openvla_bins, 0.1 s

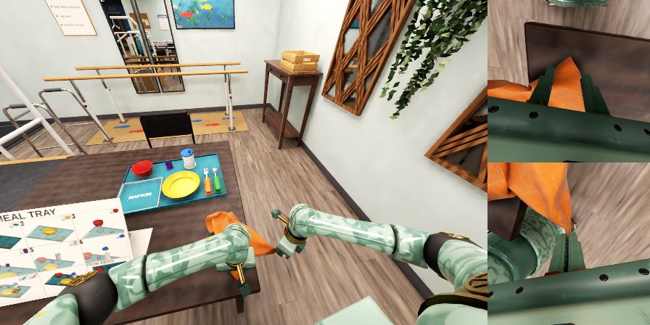R 138 328 599, -20 77 60, 60 -39 70, 2. L -24 363 548, 0 77 64, -100 5 -7, 40. Base. Head -18 40. Camera 678, 0 -77 -64

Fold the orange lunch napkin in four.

128 128 128 128 128 128 9 128 133 131 128 128 128 93 128 128 128 128 128
